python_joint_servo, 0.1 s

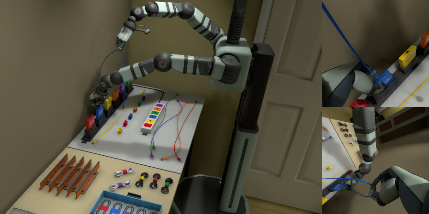R joints 129 -5 56 55 27 -41 -85, 600 109 411, 33 -4 -94, 12 99 0, 0, tips 15 34 91, 16 44 91, 5 38 53, -8 36 47. L joints 97 3 -9 40 -33 -26 14, 681 155 119, -20 -24 -95, -96 23 14, 10, tips 13 -23 104, 13 -56 105, 6 -36 61, -9 -34 56. Torso joints 771. Base. Camera 252 1654 945, 7 -88 -46, -99 -12 10
right.servo_j([2.244, -0.095, 0.977, 0.954, 0.465, -0.716, -1.479])
right.gripper.move(0.000)
right.move_thumb(0.015, 0.034, 0.091)
right.move_index(0.016, 0.044, 0.091)
right.move_middle(0.005, 0.038, 0.053)
right.move_ring(-0.008, 0.036, 0.047)
left.servo_j([1.696, 0.051, -0.161, 0.695, -0.573, -0.452, 0.243])
left.gripper.move(0.010)
left.move_thumb(0.013, -0.023, 0.104)
left.move_index(0.013, -0.056, 0.105)
left.move_middle(0.006, -0.036, 0.061)
left.move_ring(-0.009, -0.034, 0.056)
torso.move(0.771)
base.move(0.000, 0.000, 0.000)

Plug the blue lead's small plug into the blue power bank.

right.move_thumb(0.015, 0.040, 0.087)
right.move_index(0.017, 0.038, 0.088)
right.move_middle(0.005, 0.037, 0.053)
left.servo_j([1.684, 0.101, -0.102, 0.699, -0.588, -0.422, 0.283])
left.move_index(0.012, -0.056, 0.105)
left.move_middle(0.005, -0.036, 0.061)
